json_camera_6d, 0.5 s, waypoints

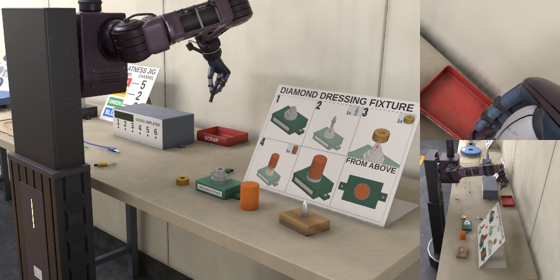R 13 -175 1754, -19 98 6, 68 8 73, 5, tips 12 29 104, 20 46 105, 5 47 105, -9 36 47, -18 35 43. Base. Camera 1322, 0 -97 -25
{"arm": {"position": [0.013, -0.175, 1.754], "rotation": [-0.707, -0.179, 0.684, 0.682, 0.082, 0.727], "gripper": 0.005, "thumb": [0.012, 0.029, 0.104], "index": [0.020, 0.046, 0.105], "middle": [0.005, 0.047, 0.105], "ring": [-0.009, 0.036, 0.047], "little": [-0.018, 0.035, 0.043]}, "base": [0.000, 0.000, 0.000]}

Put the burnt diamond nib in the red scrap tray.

{"arm": {"position": [0.030, -0.134, 1.798], "rotation": [-0.707, -0.177, 0.685, 0.649, 0.223, 0.727], "gripper": 0.000, "thumb": [0.014, 0.037, 0.102], "index": [0.019, 0.043, 0.104], "middle": [0.005, 0.042, 0.103], "ring": [-0.009, 0.035, 0.047], "little": [-0.018, 0.035, 0.043]}, "base": [0.000, 0.000, 0.000]}
